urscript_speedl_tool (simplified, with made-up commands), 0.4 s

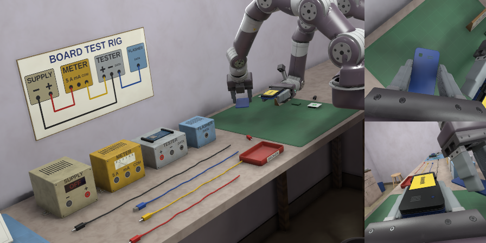R 275 586 1803, -58 -1 -82, -82 0 58, 53. L 167 591 1856, 8 87 49, 99 -1 -15, 52. Base. Camera 686, -4 33 94, 99 12 0

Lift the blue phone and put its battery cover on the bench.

right: speedl(in_tool([0.000, 0.000, 0.000, 0.00, 0.00, 0.00]), a=5)
right: rq_move(138)
left: speedl(in_tool([-0.062, -0.038, 0.119, 0.10, 0.01, -0.16]), a=5)
left: rq_move(142)
set_base([0.000, 0.000, 0.000])
